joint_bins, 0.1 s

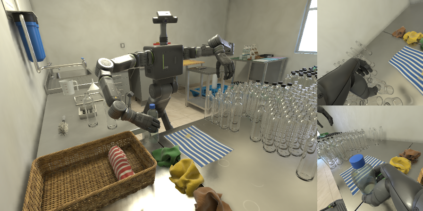R joints 87 73 -122 70 -10 60 128, 414 -399 159, -29 67 -68, 92 39 0, 51, tips 14 10 124, 21 77 125, 4 77 126, -12 72 121, -27 72 109. L joints 95 30 -78 103 65 -84 59, 504 52 363, 0 0 -100, -97 22 0, 46, tips 15 -16 125, 21 -77 125, 4 -78 126, -13 -78 122, -28 -80 109. Torso joints 361. Base. Camera 1121 -832 604, -77 52 -38, 57 82 -4

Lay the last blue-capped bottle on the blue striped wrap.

131 133 128 141 125 111 137 98 128 128 128 128 128 128 128 128 128 128 128 128 128 128 128 128 128 128 128 128 128 128 122 128 128 128 128 128 128 128 128 128 128 128 128 128 128 128 128 128 128 128
